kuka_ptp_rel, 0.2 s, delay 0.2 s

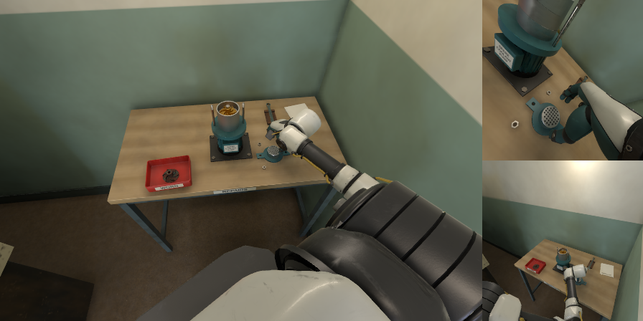R joints -6 44 95 30 -52 23, 428 -490 71, 0 0 -100, 97 -25 0, 68, tips 15 5 124, 23 88 126, 6 88 125, -10 40 66, -21 40 59. Torso joints 418. Base. Head -36 54. Camera 52 -49 732, 48 -35 -81, -59 -81 0

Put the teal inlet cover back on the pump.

PTP_REL {A1 0.92, A2 -2.02, A3 -2.70, A4 -0.09, A5 1.55, A6 -3.08}
GRIP(68.1)
